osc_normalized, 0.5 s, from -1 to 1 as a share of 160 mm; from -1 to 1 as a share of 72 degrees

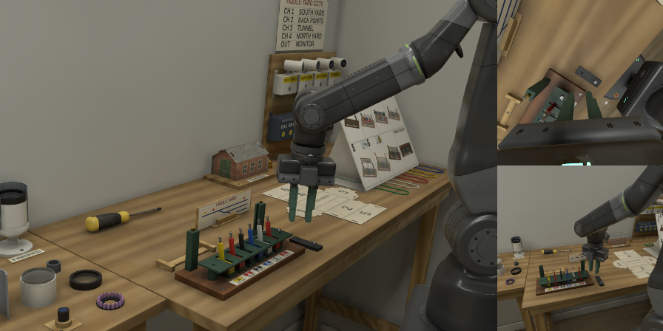R 402 25 76, 1 0 -100, -89 -45 -1, 22. Base. Camera 104 1080 486, 36 -89 -28, -92 -39 8

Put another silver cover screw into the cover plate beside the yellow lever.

[-0.118, -0.102, 0.007, -0.003, 0.001, 0.712, 0.60, 0.000, 0.000, 0.000]
